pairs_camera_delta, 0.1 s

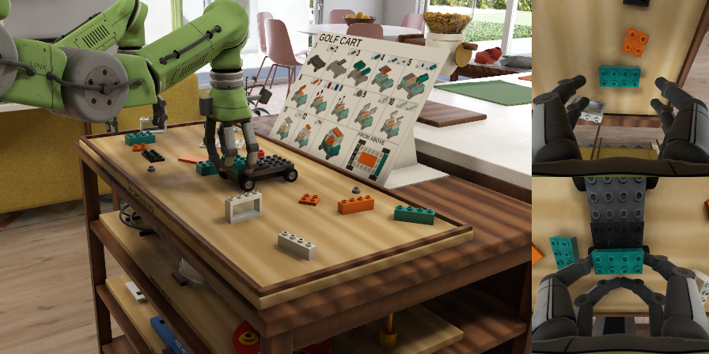R -68 -22 1086, 1 94 35, 54 29 -79, 56, tips 18 -38 146, 18 34 146, -18 5 140, -18 -5 140. L -307 -123 1368, -1 94 34, -84 18 -52, 97, tips 18 57 147, 18 -57 147, -18 -57 147, -18 57 147. Base. Camera 404, 1 -94 -34

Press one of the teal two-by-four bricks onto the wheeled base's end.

R: position x=-2 y=+10 z=+1 rotation rx=-0.8 ry=-0.3 rz=+0.9 grip=-15 thumb thumb_x=+0 thumb_y=+36 thumb_z=-11 index index_x=+0 index_y=-48 index_z=-21 middle middle_x=+0 middle_y=-21 middle_z=-12 ring ring_x=+0 ring_y=+20 ring_z=-12 | L: position x=+1 y=+0 z=+1 rotation rx=+0.0 ry=+0.0 rz=+0.0 grip=+1 thumb thumb_x=+0 thumb_y=+0 thumb_z=+0 index index_x=+0 index_y=+0 index_z=+0 middle middle_x=+0 middle_y=+0 middle_z=+0 ring ring_x=+0 ring_y=+0 ring_z=+0 | base forward=+0 left=+0 turn_left=+0.0
